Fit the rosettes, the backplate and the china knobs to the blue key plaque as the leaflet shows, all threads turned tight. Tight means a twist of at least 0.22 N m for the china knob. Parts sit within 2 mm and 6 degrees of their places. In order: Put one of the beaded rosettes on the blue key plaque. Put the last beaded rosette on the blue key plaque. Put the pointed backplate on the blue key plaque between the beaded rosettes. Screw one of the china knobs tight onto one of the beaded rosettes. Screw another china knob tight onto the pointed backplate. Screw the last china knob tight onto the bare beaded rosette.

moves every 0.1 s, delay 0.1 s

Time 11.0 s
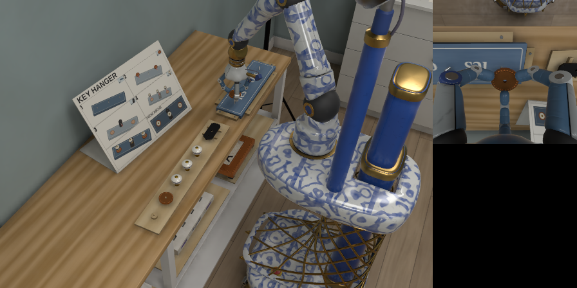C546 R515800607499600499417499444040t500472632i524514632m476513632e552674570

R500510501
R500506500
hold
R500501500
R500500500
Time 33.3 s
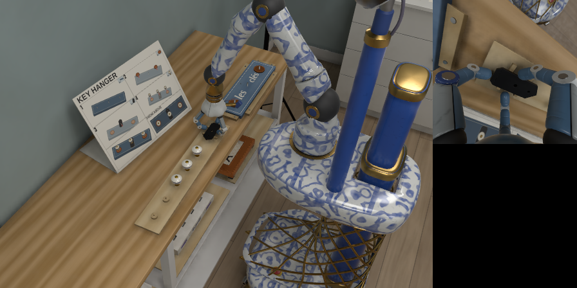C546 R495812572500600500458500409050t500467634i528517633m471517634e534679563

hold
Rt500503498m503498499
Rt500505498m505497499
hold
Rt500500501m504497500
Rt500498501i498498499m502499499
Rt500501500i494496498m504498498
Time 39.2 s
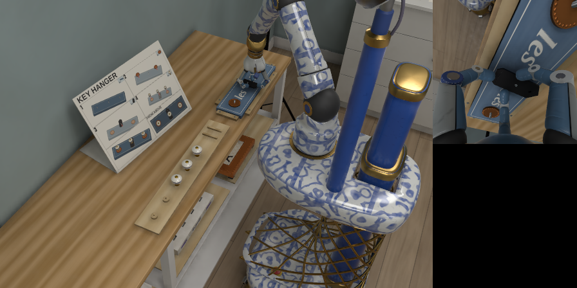C546 R534809634500600500412500547039t500473633i526514632m477512633e551685584

R500505500t500501499
R500505500
R500503500
hold
Rt500501500
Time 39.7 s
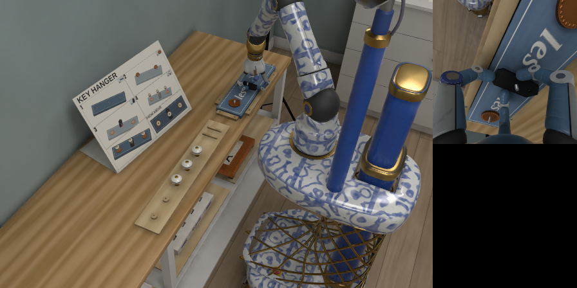C546 R533812634500600500412500547039t500473632i526514633m477512633e551686585

R500500500
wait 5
Ri490497496m511497493
Ri495499498m505499497
Rt500499500i500500501m500500501
Ri501501500m499501500
Rt500498500i501501500m498501500
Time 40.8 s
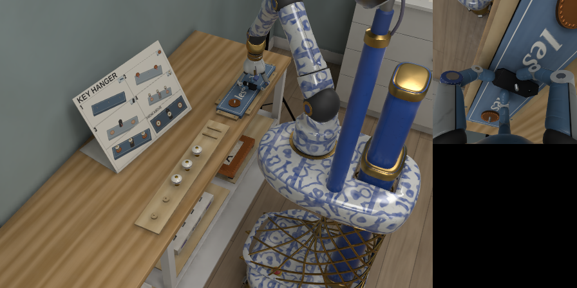C546 R533812634500600500412500547040t500473632i527514634m477512633e551686585

Rt500497500i502501500m498502500
Rt500496500i503502502m497502500
hold
Rt500498501i501501501m496502501
R500500499
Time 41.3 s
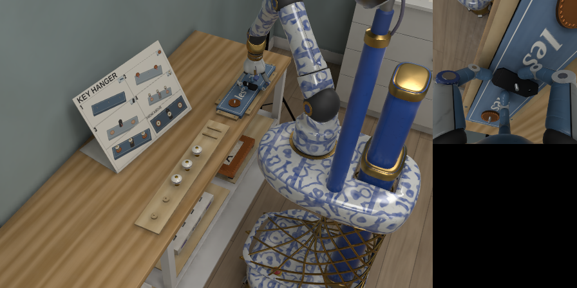C546 R534812634500600500412500547047t500468632i529516634m474514633e551686585

hold
Ri501501501
hold
Ri502501501
R500495500500498500500
R500487500500496500500i502501502
R499476498500493500500i499500500
R497467493500490499500i498499499m500501500
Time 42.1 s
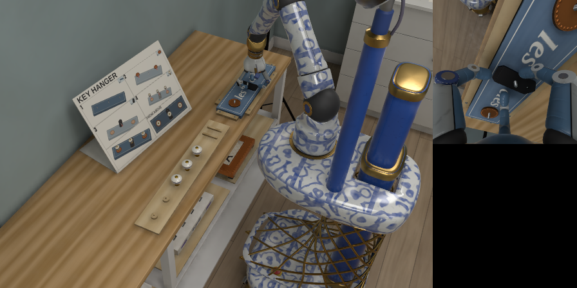C546 R534808633500600500410500544051t500468633i531517636m471516634e552684584

R491467483500489499500t500499501
R484473471500488500500
R476483459499488500500
R472492450499488500500
R469498444499489500500
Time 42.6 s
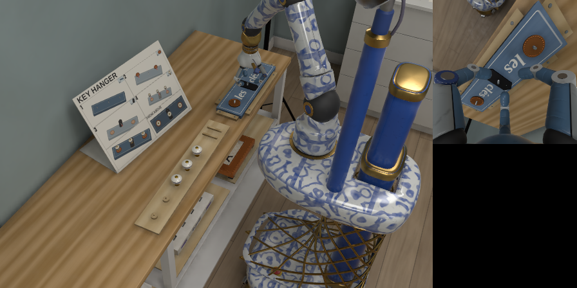C546 R526795619500600500403500524050t500467634i529516634m471516634e554674572

R468500443500489500500
R468500443499488500500
R468500443499488500500
R468500443499489500500
R468500442499489500500
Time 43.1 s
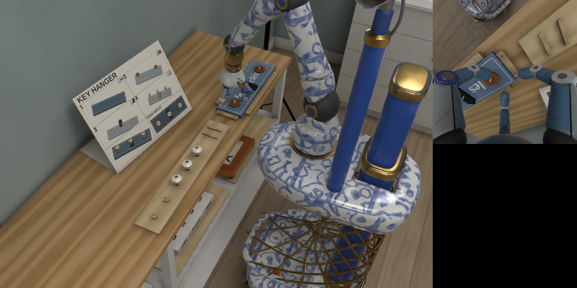C546 R510795589500600501400500503050t500467634i529516634m471516634e549669558

R468500442499488500500
R469500443499488500500
R469499443499488501500
R469499443499489501500
R468500443499488500500
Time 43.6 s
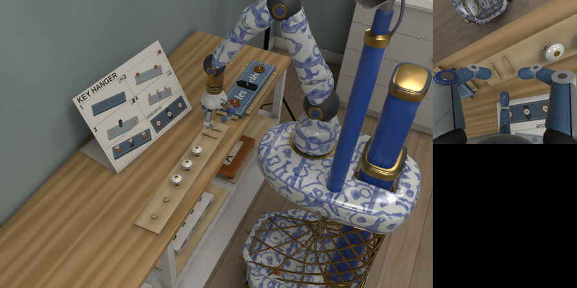C546 R494795559500600500402500482050t500467634i529516634m471516634e543668546

R468500443499488500500
R469500443499488500500
R470500443499489501500
R469500443500489501500
R469500443500488500500
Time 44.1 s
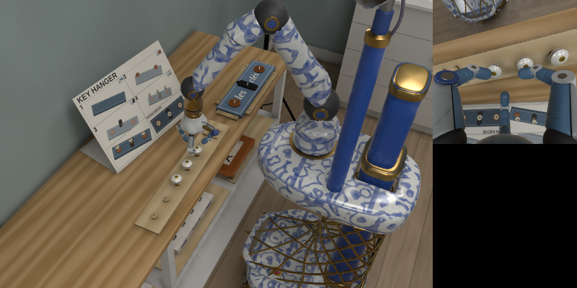C546 R478795529500600500407500462050t500467634i529516634m471516634e534671536

R471500447499488500500
R475502454499488501500
R483504467499490501500
R490507481500492501500
R495507493
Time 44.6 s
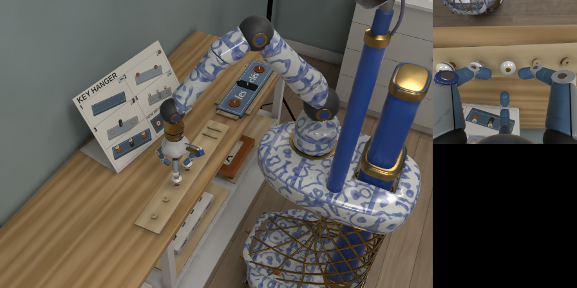C546 R466796506501600500417501444050t500467634i529516634m471516634e523679527

R498506498
R500504500
hold
hold
hold
R501506501
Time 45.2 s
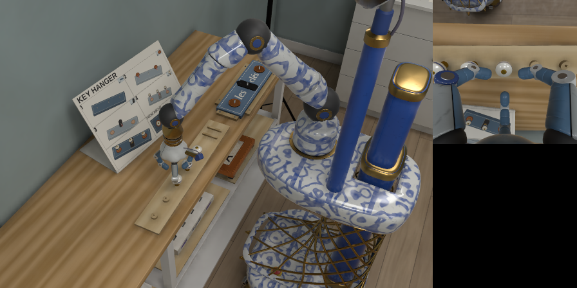C546 R465798505500600500418500443050t500467634i529516634m471516634e521680526

R502513502499499500500
R501519502
R500520501500500500500
R500518500
R500513500
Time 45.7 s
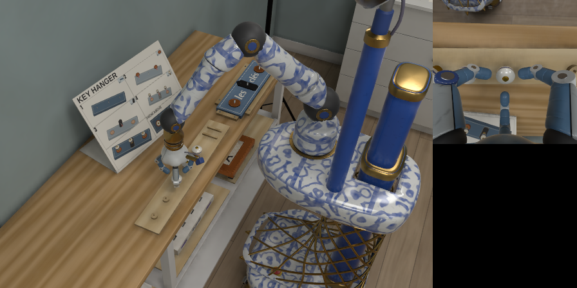C546 R465805505500600500418500442050t500467634i529516634m471516634e518684526

R500508500
R500505500
R500503500
hold
hold
